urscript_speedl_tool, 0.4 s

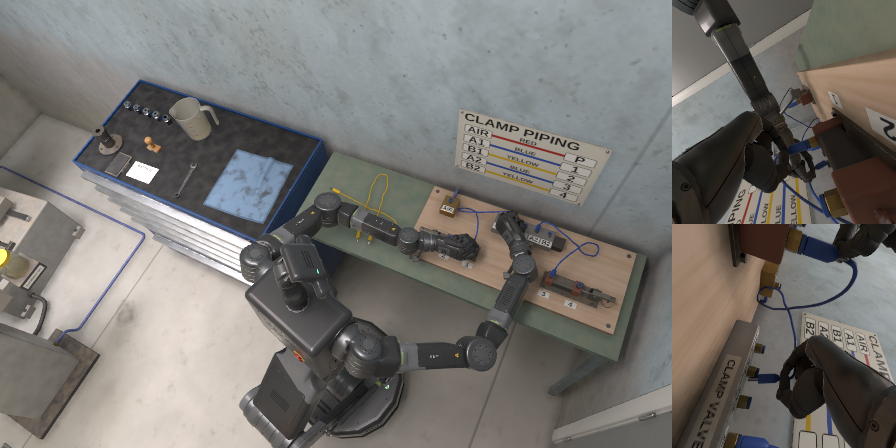R 356 1505 780, 52 32 79, -78 -21 59, 0, tips 16 41 106, 19 50 108, 7 45 62, -10 43 56, -22 42 50. L 215 1495 694, 85 17 49, -51 11 85, 0, tips 17 -42 108, 19 -55 109, 6 -45 63, -10 -43 56, -22 -42 51. Base. Camera 1594, -15 87 46, 99 16 0

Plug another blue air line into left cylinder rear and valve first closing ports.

speedl(in_tool([0.010, -0.006, 0.003, 0.00, 0.00, 0.00]), a=5) # right
rq_move(254) # right
set_thumb([0.000, 0.000, 0.000]) # right
set_index([0.000, 0.000, 0.000]) # right
set_middle([0.000, 0.000, 0.000]) # right
set_ring([0.000, 0.000, 0.000]) # right
set_little([0.000, 0.000, 0.000]) # right
speedl(in_tool([-0.001, 0.000, -0.002, 0.00, 0.00, 0.00]), a=5) # left
rq_move(255) # left
set_thumb([0.000, 0.000, 0.000]) # left
set_index([0.000, 0.000, 0.000]) # left
set_middle([0.000, 0.000, 0.000]) # left
set_ring([0.000, 0.000, 0.000]) # left
set_little([0.000, 0.000, 0.000]) # left
set_base([0.000, 0.000, 0.000])
